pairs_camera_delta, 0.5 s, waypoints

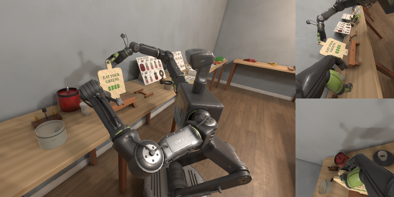R -269 -241 935, -45 66 -59, -76 6 65, 5, tips 16 36 123, 22 54 124, 4 57 124, -12 58 121, -27 53 108. L -224 48 699, -30 70 65, -18 62 -76, 50, tips 15 -14 124, 23 -79 126, 6 -79 125, -10 -40 66, -21 -39 60. Base. Camera 548, 8 -89 -45

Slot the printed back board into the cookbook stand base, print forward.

R: position x=+4 y=+3 z=-1 rotation rx=-0.1 ry=+0.1 rz=-0.1 grip=-5 thumb thumb_x=+2 thumb_y=+28 thumb_z=-13 index index_x=-2 index_y=-14 index_z=-6 middle middle_x=+0 middle_y=-8 middle_z=-4 ring ring_x=+1 ring_y=-4 ring_z=-1 little little_x=+0 little_y=+0 little_z=+0 | L: position x=+0 y=+0 z=+0 grip=+1 thumb thumb_x=+0 thumb_y=+0 thumb_z=+0 index index_x=+0 index_y=+0 index_z=+0 middle middle_x=+0 middle_y=+0 middle_z=+0 ring ring_x=+0 ring_y=+0 ring_z=-1 little little_x=+0 little_y=+0 little_z=+0 | base forward=+0 left=+0 turn_left=+0.0
